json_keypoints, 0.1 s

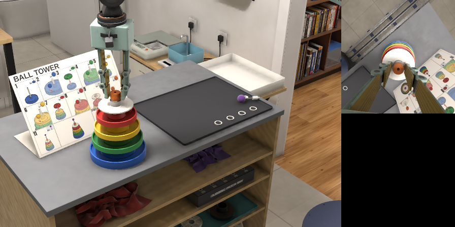R 1023 318 1111, 0 0 -100, 100 -9 0, 43. Base. Camera 732 1785 1888, 6 -86 -50, -100 -8 1
{"arm": {"points": [1023.2, 317.5, 1230.5, 992.0, 320.7, 1110.6, 1054.3, 314.8, 1110.5]}, "base": [0.0, 0.0, 0.000]}

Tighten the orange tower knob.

{"arm": {"points": [1023.8, 317.6, 1230.0, 993.6, 309.1, 1110.0, 1053.8, 326.4, 1110.0]}, "base": [-0.1, -0.1, 0.000]}
